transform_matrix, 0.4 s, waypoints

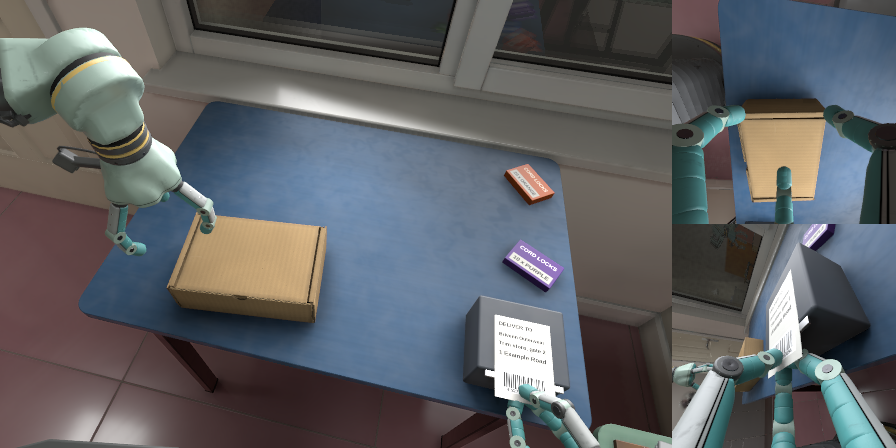R 328 -431 74, 89 35 -30, -34 5 -94, 0, tips 0 -10 146, 4 2 146, -7 3 146. L 525 64 140, 3 -1 -100, 90 45 2, 90, tips 0 53 146, 46 -26 147, -46 -26 147. Base. Camera 193 -183 620, 58 1 -81, 6 -100 2
right matrix: 0.315 -0.338 0.887 0.328 -0.934 0.055 0.352 -0.431 -0.167 -0.940 -0.299 0.074; gripper: 0.000; thumb: 0.000 -0.010 0.146; index: 0.004 0.002 0.146; middle: -0.007 0.003 0.146
left matrix: -0.445 0.895 0.030 0.525 0.895 0.445 -0.006 0.064 -0.019 0.024 -1.000 0.140; gripper: 0.090; thumb: 0.000 0.053 0.146; index: 0.046 -0.026 0.147; middle: -0.046 -0.026 0.147
base: 0.000 0.000 0.000

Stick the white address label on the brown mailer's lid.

right matrix: 0.314 -0.342 0.886 0.327 -0.933 0.063 0.355 -0.431 -0.177 -0.938 -0.299 0.102; gripper: 0.001; thumb: 0.000 0.002 0.139; index: -0.012 -0.007 0.135; middle: 0.009 -0.005 0.135
left gripper: 0.058; thumb: 0.000 0.034 0.147; index: 0.031 -0.017 0.147; middle: -0.031 -0.018 0.147
